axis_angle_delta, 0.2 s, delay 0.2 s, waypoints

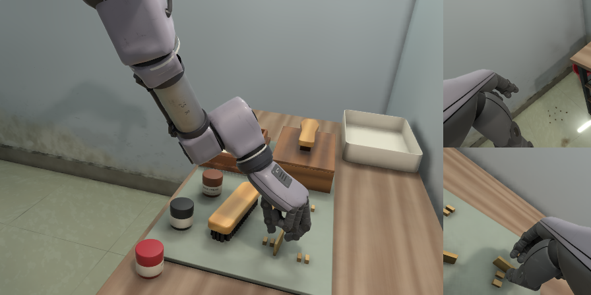R 63 -579 55, 0 0 -100, 0 -100 0, 17, tips 15 31 125, 22 63 126, 5 63 125, -11 40 66, -27 38 59. L 623 -12 218, 0 0 -100, -100 0 0, 96, tips 15 12 123, 26 -105 124, 5 -106 125, -16 -106 122, -40 -102 103. Base. Camera -520 -649 479, 86 29 -42, 35 -93 7

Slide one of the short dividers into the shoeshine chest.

right position: 0.0 0.0 -2.0; rotation: -0.72 -0.56 0.40 0.2; gripper: 0.0; thumb: 0.0 1.0 0.0; index: -0.1 -1.0 0.0; middle: 0.0 -0.8 0.0; ring: 0.0 0.0 -0.1; little: 0.0 0.0 -0.1
left position: 0.0 0.0 0.0
base: 0.0 0.0 0.1
